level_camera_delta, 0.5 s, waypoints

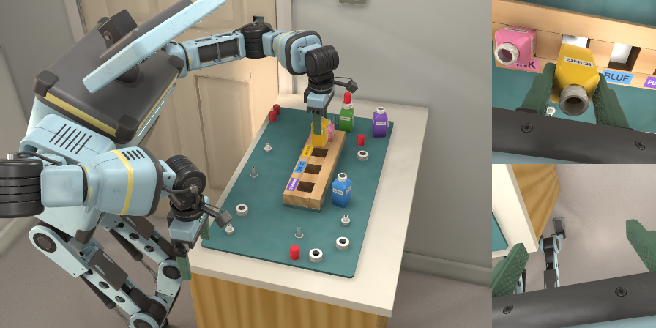R -164 893 872, 0 100 0, -27 0 -96, 110. L 155 925 1388, 0 100 0, -39 0 -92, 41. Base. Camera 1074, -4 60 80, 100 6 0

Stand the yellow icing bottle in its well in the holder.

R499500500 L501518498499493499498 B500500500
